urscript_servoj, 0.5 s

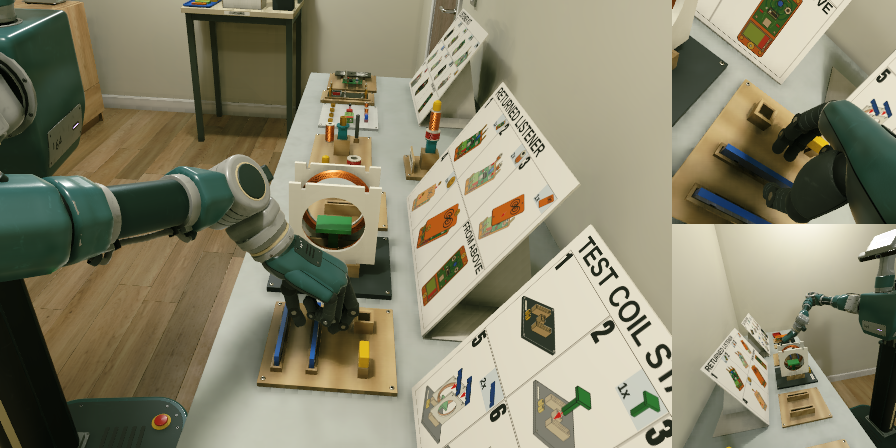R joints 110 69 -124 125 -131 60 -102, 493 -239 50, 0 0 -100, 99 -12 0, 30, tips 15 25 124, 24 69 125, 6 70 126, -10 40 66, -22 39 60. Torso joints 655. Base. Camera 460 -763 526, 8 85 -52, 100 -7 4
servoj([1.9146, 1.2012, -2.1706, 2.1870, -2.2939, 1.0462, -1.7855])
rq_move(176)
set_thumb([0.015, 0.025, 0.124])
set_index([0.024, 0.069, 0.125])
set_middle([0.006, 0.070, 0.126])
set_ring([-0.010, 0.040, 0.066])
set_little([-0.022, 0.039, 0.060])
set_torso([0.655])
set_base([0.000, 0.000, 0.0000])

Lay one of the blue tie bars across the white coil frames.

servoj([1.8567, 1.2035, -2.1693, 2.1783, -2.3522, 1.0158, -1.7542])
rq_move(220)
set_thumb([0.015, 0.033, 0.125])
set_index([0.024, 0.061, 0.126])
set_middle([0.006, 0.059, 0.126])
set_ring([-0.010, 0.041, 0.066])
set_torso([0.656])
